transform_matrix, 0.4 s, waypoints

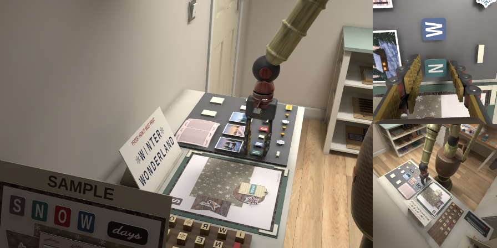R 520 29 33, 0 -1 -100, -100 1 0, 45. Base. Camera 415 1258 729, 24 -86 -45, -96 -29 4
matrix: -0.009 -1.000 -0.004 0.520 -1.000 0.009 -0.006 0.029 0.006 0.004 -1.000 0.033; gripper: 0.045
base: 0.000 0.000 0.000

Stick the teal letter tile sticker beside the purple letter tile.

matrix: -0.018 -1.000 -0.007 0.521 -1.000 0.018 -0.006 0.030 0.006 0.007 -1.000 0.033; gripper: 0.031
base: 0.000 -0.001 0.000
